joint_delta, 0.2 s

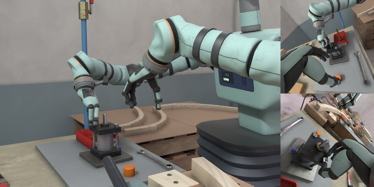R joints 72 31 -42 71 118 -94 -19, 563 -36 110, -1 0 -100, -2 100 0, 10, tips 14 23 90, 15 56 92, 5 36 62. L joints 67 69 -42 116 117 -76 37, 457 131 200, -19 -17 -97, -66 75 0, 60, tips 12 -3 104, 20 -76 105, 5 -75 105. Torso joints 222. Base. Camera 705 865 346, -30 -94 -15, -95 31 0

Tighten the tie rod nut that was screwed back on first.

R501499499499500500502499t500501500i500499500m500500500 Lt500500500i500500500m500500500 B500500500
